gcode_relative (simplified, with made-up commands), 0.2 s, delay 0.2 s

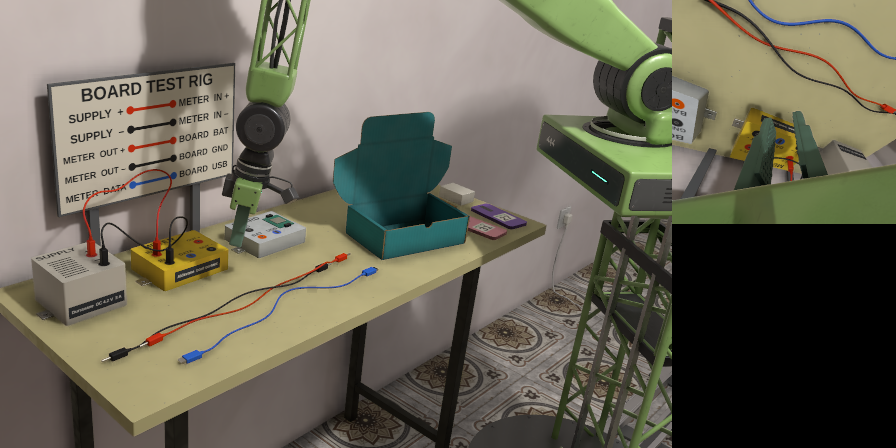R 814 -6 893, 18 -1 -98, 17 99 2, 23. Base. Camera 879 1272 1502, -18 -90 -40, -98 16 8

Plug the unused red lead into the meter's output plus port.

G91 G1 X-25.8 Y-11.3 Z-2.2 A0.1 B6.8 C4.9 S23.5
